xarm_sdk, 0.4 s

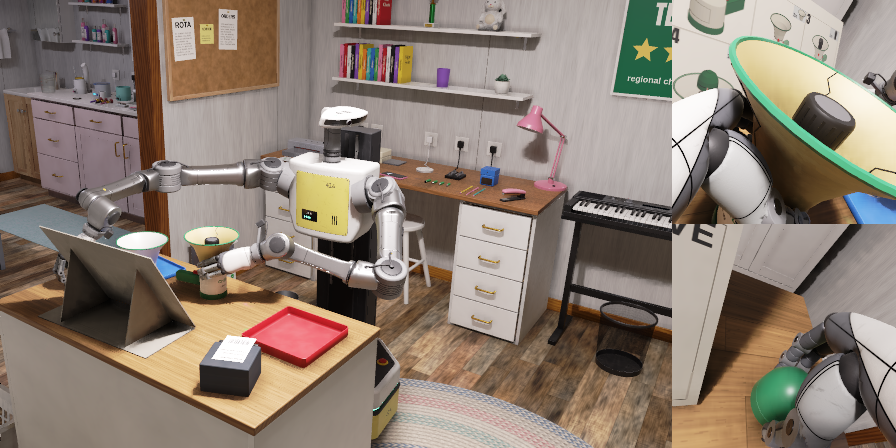R 796 -512 27, -1 0 -100, 81 -59 -1, 46, tips 13 19 134, 26 81 136, 7 82 135, -11 47 60. L 616 -115 102, -19 -86 -47, -98 21 0, 68, tips 12 -8 134, 25 -92 136, 7 -92 136, -11 -95 131. Base. Camera 2044 1039 881, -84 -43 -33, -46 88 3
right.set_servo_cartesian([795.5, -511.5, 26.6, -179.6, 0.2, 53.9])
right.set_gripper_position(376)
right.move_thumb(13.4, 19.2, 133.9)
right.move_index(25.9, 81.0, 135.5)
right.move_middle(6.9, 81.6, 135.4)
right.move_ring(-11.2, 47.1, 60.2)
left.set_servo_cartesian([615.7, -114.8, 102.0, -179.6, -61.9, -102.6])
left.set_gripper_position(555)
left.move_thumb(11.7, -8.5, 133.9)
left.move_index(25.0, -92.4, 135.5)
left.move_middle(7.0, -92.3, 135.6)
left.move_ring(-11.2, -95.5, 131.1)
base.move(0.0, 0.0, 0.0)

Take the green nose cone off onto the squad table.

right.set_servo_cartesian([794.7, -511.3, 16.8, -179.6, 0.1, 53.8])
right.set_gripper_position(252)
right.move_thumb(16.4, 58.1, 122.0)
right.move_index(23.2, 59.9, 130.5)
right.move_middle(6.3, 60.8, 128.4)
right.move_ring(-11.2, 47.2, 60.2)
left.set_servo_cartesian([615.4, -115.3, 102.2, -179.7, -61.9, -102.6])
left.set_gripper_position(432)
left.move_thumb(10.7, -24.5, 132.9)
left.move_index(24.7, -84.3, 135.5)
left.move_middle(6.8, -88.1, 135.2)
left.move_ring(-11.2, -92.3, 131.1)
base.move(0.2, 0.0, 0.0)
